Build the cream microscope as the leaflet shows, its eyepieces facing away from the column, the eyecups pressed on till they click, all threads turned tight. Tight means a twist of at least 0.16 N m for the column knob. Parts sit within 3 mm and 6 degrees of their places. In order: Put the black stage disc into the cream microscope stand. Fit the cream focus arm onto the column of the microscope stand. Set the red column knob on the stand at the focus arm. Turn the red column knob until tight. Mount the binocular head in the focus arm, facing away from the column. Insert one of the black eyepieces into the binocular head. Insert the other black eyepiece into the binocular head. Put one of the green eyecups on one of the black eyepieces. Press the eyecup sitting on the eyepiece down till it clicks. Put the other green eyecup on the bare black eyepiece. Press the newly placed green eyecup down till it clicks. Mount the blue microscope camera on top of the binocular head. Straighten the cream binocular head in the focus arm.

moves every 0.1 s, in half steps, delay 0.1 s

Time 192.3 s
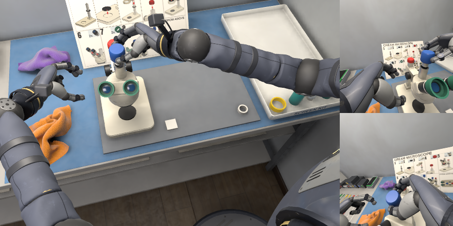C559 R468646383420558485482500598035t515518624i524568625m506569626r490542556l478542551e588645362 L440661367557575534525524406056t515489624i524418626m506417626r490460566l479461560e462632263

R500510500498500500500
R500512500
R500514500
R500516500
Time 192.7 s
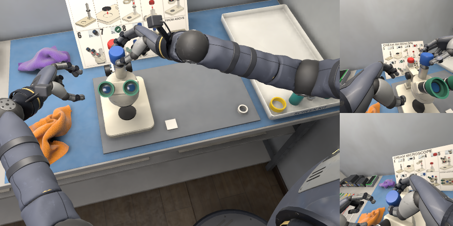C559 R468648383420558485482501598035t515518624i524568625m506569626r490542556l478542551e588645362 L440661367557575534525524406056t515489624i524418626m506417626r490460566l479461560e462632263

R500516500
R500512500
R502510500
hold
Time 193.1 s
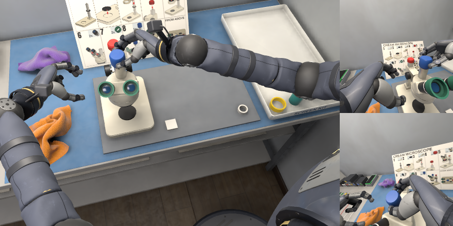C559 R468652383420558485482501598035t515518624i524568625m506569626r490542556l478542551e589646361 L440661367557575534525524406056t515489624i524418626m506417626r490460566l479461560e462632263

hold
Rt501516497i499492498m500491497 L502500498498500496500t500496500i500504500m500504500
R502498500t500506499i500497499m500497499 L504502496495500489500t500488500i500512500m500512500
R504494500t500499500i500501500m500501500 L509502493490498481500t500488500i500512500m500512500
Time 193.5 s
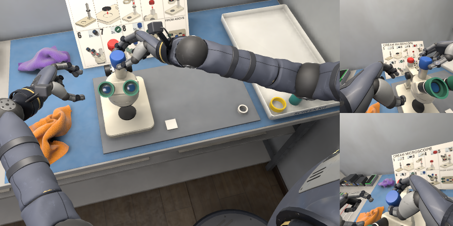C559 R468652383420558485482501598036t515518624i524569625m506569626r490542556l478542551e589646361 L441661367559574533525522406052t515487624i524420626m506420626r490460566l479461560e462632264

R508486501t500498500i500502500m500502500 L513504491487498472500t500489500i500513500m500513500
R516470502t500497500i500503500m500503500 L515506490487498470500t500490500i500513500m500513500
R524458505t500497500i500504500m500504500e516488520 L519504490487500470500t500491500i500513500m500513500
R539460508t500490500i500514500m500514500r500499502l500498504e529488525 L523504492490500477500t500490500i500507500m500506500
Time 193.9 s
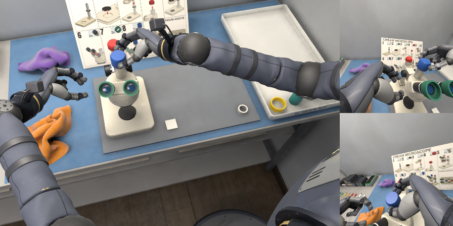C559 R471647384420558485482501598042t515515624i524571625m506572626r490542556l478542551e591645363 L444662365572564527529508405021t515473624i524437626m506437626r490460566l479461560e462631265

R555464512t500492500i500514500m500514500r500498506l500499503 L525502497494500485500t500498500i500502499m500502499
R569474517t500495500r500500505l501498505 L526502499t500494498i499505498m500504498r500500499l500500499
R571484518r500499503l500499502 L524500501t500497500i500501500m500502500r500500501l500499500
R559490514r500500502l500500502 L520500502t500495499i499502500m500502500r500499500l500499500
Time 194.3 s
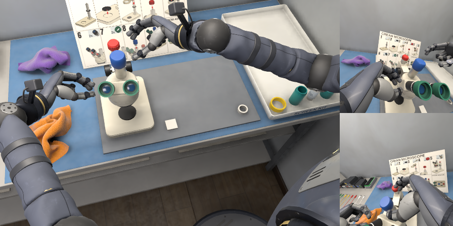C559 R483641387420558485482501598064t515507624i524586625m506586626r490541561l478540555e602645367 L450662364578558525530501405006t515465624i523444625m506443625r490460565l479461559e463633263

R539494510r500500502l500500502 L512500501t501489497i499504499m500504498r500499498l500500498
R518498504r500500502 L504500500t500499500i500499500m500500501r499500500l500501500
Rr500500502 Lt500497499i500501499m500502499r500501500
Rr500500502l500500502 Lt501492497i499505498m500505498r500500498l501500499
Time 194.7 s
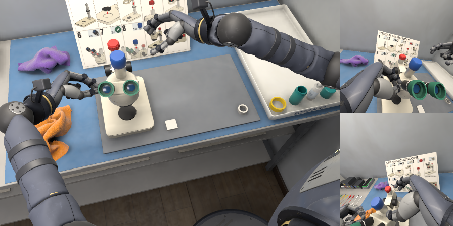C559 R490640388420558485482501598064t515507624i524586625m506587626r490541564l478540557e607644368 L452662365578558525530501405000t516459623i523445625m506445625r490460565l478461559e463634263

R500500500r500500502 Lt500503502i501499501m500499501r500500501l500500501
Lt499505502l500500501
Rl501500501 Lm500496501r500500502
hold
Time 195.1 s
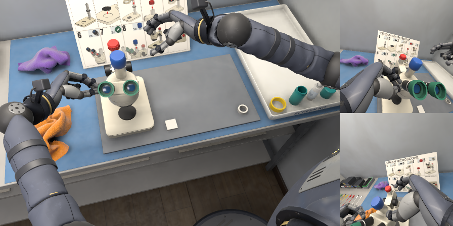C559 R490640388420558485482501598064t515507624i524586625m506587626r490541566l478540559e607644368 L452662364578558525530501405002t515461624i524445625m506445626r490460566l478461560e463634263

L500500502
hold
hold
hold
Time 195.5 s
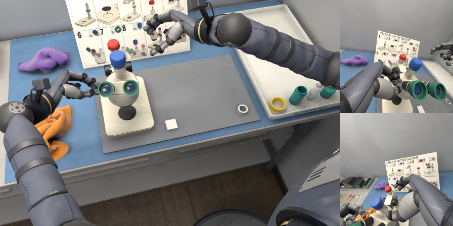C559 R490640388420558485482501598064t515507624i524586625m506587626r490541566l479540559e607644368 L452662365578558525530501405004t515462624i524444626m506443625r490460566l478461560e463634263

L504500498498496500500
L507500495498492500500
L509500493500490498500
L511500493500490498500
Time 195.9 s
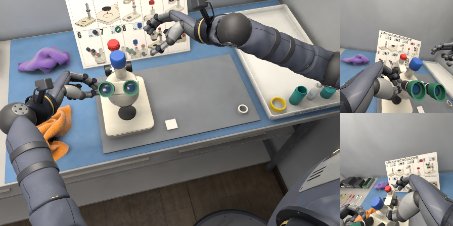C559 R490640388420558485482501598064t515507624i524586625m506587626r490541566l479540559e607644368 L453662364577558528534500406004t515462624i524444626m506443625r490460566l478461560e464636259

L511500493500490500500
L513502495500488500500
L513500495500490498500
L511500495500492498500
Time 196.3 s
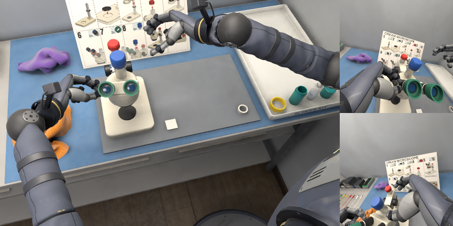C559 R490640388420558485482501598064t515507624i524586625m506587626r490541566l479540559e607644368 L455662363574557534542500409004t514462624i524443626m506443625r490460566l478461560e465638254

hold
Li499501499
hold
Lt501501500
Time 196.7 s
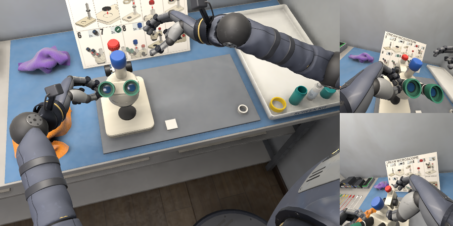C559 R490640388420558485482501598064t515507624i524586625m506587626r490541566l479540559e607644368 L455662363574557536544500410004t514462624i524442625m506443625r490460566l478461560e465639252

Lt502501501
L508502501i500502500
L512502501t502497499i500503499m500502499
L514502501498502502500t501493498i499504499m500503499r500500498l501499498
L516502502t501494498r500500497
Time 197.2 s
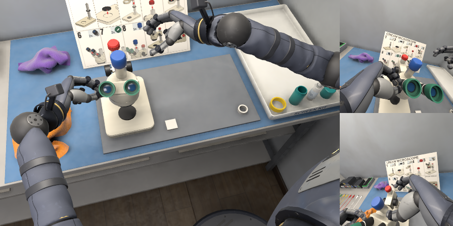C559 R490640388420558485482501598064t515507624i524586625m506587626r490541566l479540559e607644368 L456662363574557536544500410003t515462624i524442626m506444624r490460566l478461560e465639252

L518504504r500500497l501500497
L518506504r500500497l500500498
Li500503499r500500497l500500498
Lt502500500i500502499m500499500r500500497l500500498
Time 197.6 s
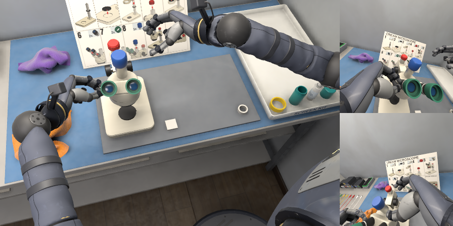C559 R490640388420558485482501598064t515507624i524586625m506587626r490541566l479540559e607644368 L456662363573558536544500410000t514458623i523443625m506446624r490460562l479461556e465639252

Lt501501500r500499498l500499498
hold
L516506502t502498499i500503499
L518506502500504500500m500501500
L520506502
L524508505498504500500i499503499
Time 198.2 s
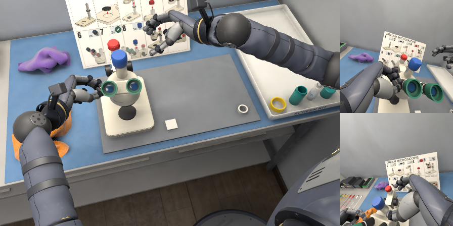C559 R490640388420558485482501598064t515507624i524586625m506587626r490541566l479540559e607644368 L457662363573557536544500410000t514458622i524443625m506446624r490459560l478460554e465639252

L526508505r500500501l501500501
L528508505498506500500
L530510505
hold
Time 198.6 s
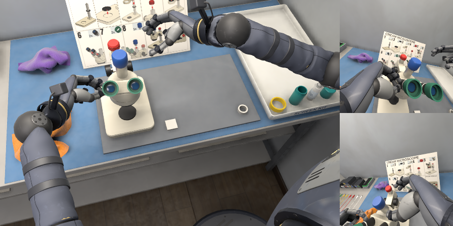C559 R490640388420558485482501598064t515507624i524586625m506587626r490541566l479540559e607644368 L457662363574557536544500410000t513458622i524442625m506446624r490459561l479460555e466639252

hold
hold
L520510504
L516508504
L510504503498502500500
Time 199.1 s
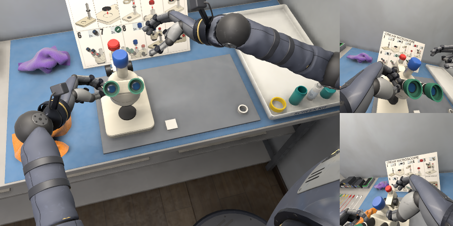C559 R490640388420558485482501598064t515507624i524586625m506587626r490541566l479540559e607644368 L457662363574557536543500410000t513458622i524442625m506446624r490459561l479460555e465639252

L502500500500500500500
L494496497
L489488493
L485480488r500500501l500501501
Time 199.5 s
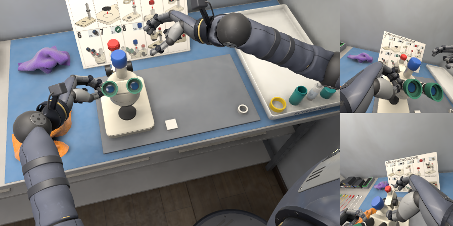C559 R490640388420558485482502598064t515507624i524586625m506587626r490541566l479540559e608644368 L456662363574557536544500410000t513458622i523444625m506446624r490459561l479460555e465639252

L484478484
L484474480t502497500i500501500r500499500l500501500
L488474481t501496499i500502500m500501499r500499499l500499499
L493484487t500506502i501498501m500498501r500500501l500500501
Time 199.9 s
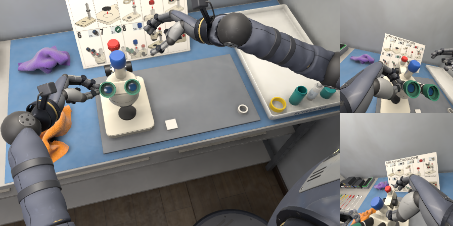C559 R490640388420558485482501598064t515507624i524586625m506587626r490541566l479540559e608644368 L453656359574557536543500410000t516457622i523445624m506446624r490459561l479461556e463637249

R500500500 Lr500500502
hold
L500500500r500500502l500500502
L504496496
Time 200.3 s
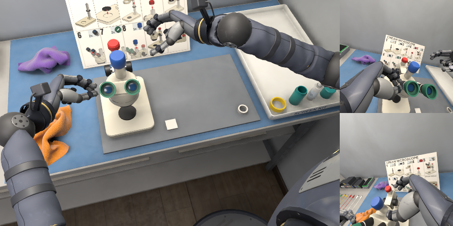C559 R490640388420558485482501598064t515507624i524586625m506587626r490541566l479540559e607644368 L452655358574557536543500410003t515462624i524444625m506444625r490459563l478460557e463636248

L509492493r500500502l500500502
L511494493
L513496495500498500500r500501501
L513498495500494500500r500501501
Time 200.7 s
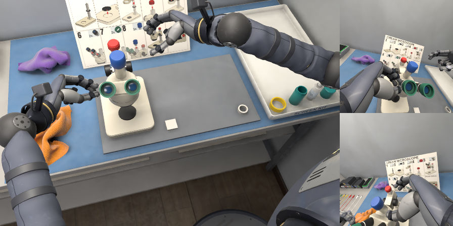C559 R490640388420558485482501598064t515507624i524586625m506587626r490541566l479540559e607644368 L454654357574557536544500410004t515463624i524444625m506444625r490459565l478461559e463637246

L511500495500490500500
L511502495500488500500
L511500493500488500500
L511498493500490500500
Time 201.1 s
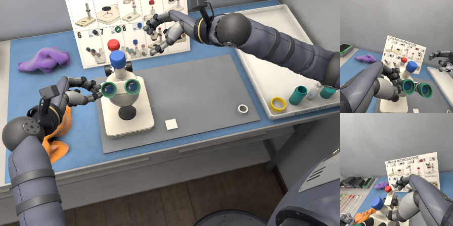C559 R490640388420558485482501598064t515507624i524586625m506587626r490541566l479540559e607644368 L456654356571557541550500414003t514462624i524444625m506444625r490460566l478461559e464638241

L509498495500492500500t501501501
L506498499500494498500
Lt502502501
hold
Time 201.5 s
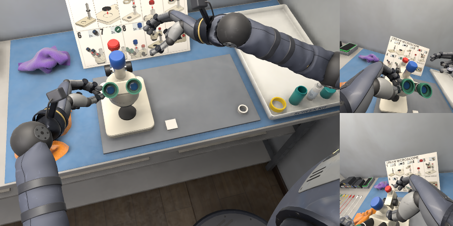C559 R490640388420558485482501598064t515507624i524586625m506587626r490541566l479540559e607644368 L457654355569557545555500416003t513462624i524443625m506444625r490460566l478461559e464638239

hold
L506500499500498500500t503502500
L508500497500494500500t504502500
L508500497500494500500
L506498499500494500500t504502501
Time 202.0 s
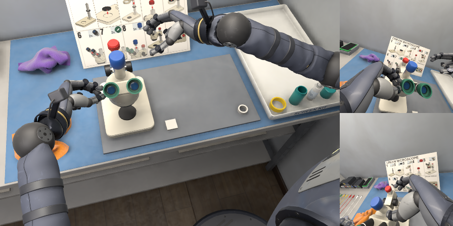C559 R490640388420558485482501598064t515507624i524586625m506587626r490541566l479540559e607644368 L458654355568557547557500418004t514463624i524443625m506444625r490460566l478461559e465639237

hold
hold
Lt504501501
hold
Lt504505500i500496500m500495500
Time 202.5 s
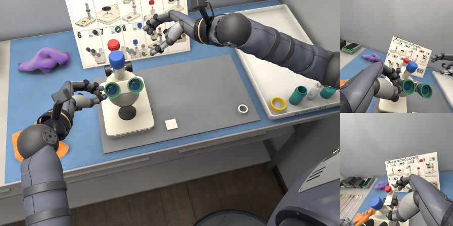C559 R490640388420558485482501598064t515507624i524586625m506587626r490541566l479540559e607644368 L458654355567557548559500419004t514463625i524443625m506444625r490460566l478461559e465639236

L496500498t504516500i500488500m500487500
L488498497t505527499i500480500m500479500
L473494491t504532497i500479500m500479500
L455488487t499518498
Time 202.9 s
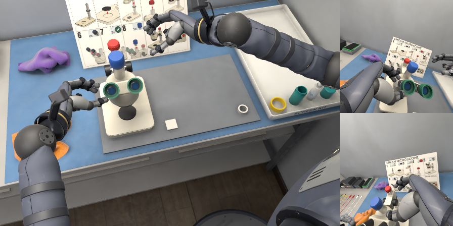C559 R490640388420558485482501598064t515507624i524586625m506587626r490541566l479540559e607644368 L455654354567557548559500419049t519488624i524424625m506424625r490460566l478461559e464638236

L439480485t496503500m500494500
L435476483t498495501
L445478486t499495501
L463484490t499497500
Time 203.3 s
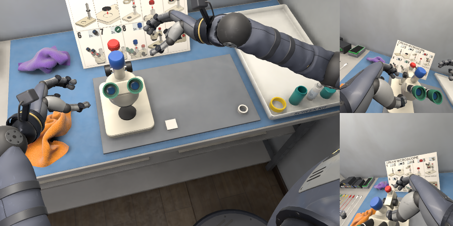C559 R490640388420558485482501598064t515507624i524586625m506587626r490541566l479540559e607644368 L442649351567557548559500419057t516490624i524418625m506418625r490460566l478461559e461634238

L482490496
Lt499499500
L500500500
hold
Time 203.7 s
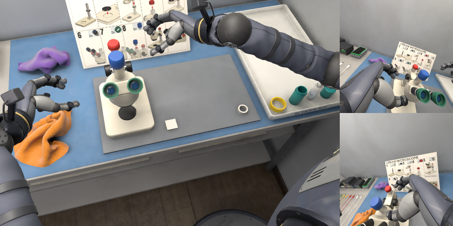C559 R490640388420558485482501598064t515507624i524586625m506587626r490541566l479540559e607644368 L440648351567557548559500419056t515489624i524418625m506418625r490460566l478461559e460634238

hold
hold
hold
hold
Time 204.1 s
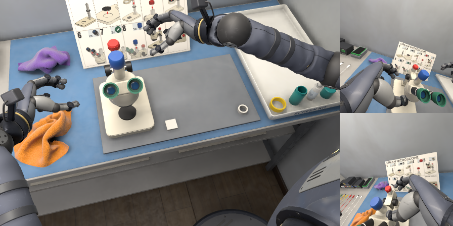C559 R490640388420558485482501598064t515507624i524586625m506587626r490541566l479540559e607644368 L440648351567557548559500419056t515489624i524418625m506418625r490460566l478461559e460634238

hold
hold
hold
hold
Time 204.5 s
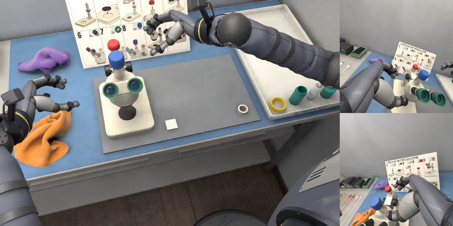C559 R490640388420558485482501598064t515507624i524586625m506587626r490541566l479540559e607644368 L440648351567557548559500419056t515489624i524418625m506418625r490460566l478461559e460634238

done
